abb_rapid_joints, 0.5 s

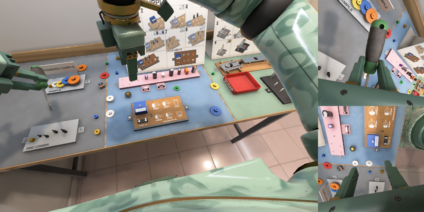R joints 105 13 -72 100 -130 128 118, 439 9 237, 4 10 -99, -97 -25 -6, 55. L joints -34 106 45 124 -104 58 62, 500 291 181, 47 -31 -83, 36 -79 50, 26. Torso joints 264. Base. Head -12 58. Camera 165 -14 462, 52 -11 -85, -21 -98 0
T_ROB_R: MoveAbsJ [105.3,12.8,-72.3,99.8,-129.8,127.6,118.0], vmax, fine, tool0;
T_ROB_R: g_MoveTo 54.9;
T_ROB_L: MoveAbsJ [-33.5,106.3,44.9,123.6,-104.2,57.9,61.8], vmax, fine, tool0;
T_ROB_L: g_MoveTo 26.5;
Set_torso [263.9];
Set_base [0.0,0.0,0.0];
Set_head [-12.3,57.7];

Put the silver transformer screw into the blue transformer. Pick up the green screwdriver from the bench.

T_ROB_R: MoveAbsJ [110.5,10.1,-70.5,94.3,-125.9,127.8,109.9], vmax, fine, tool0;
T_ROB_L: MoveAbsJ [-33.9,97.3,44.2,128.3,-102.8,46.2,44.9], vmax, fine, tool0;
T_ROB_L: g_MoveTo 16.9;
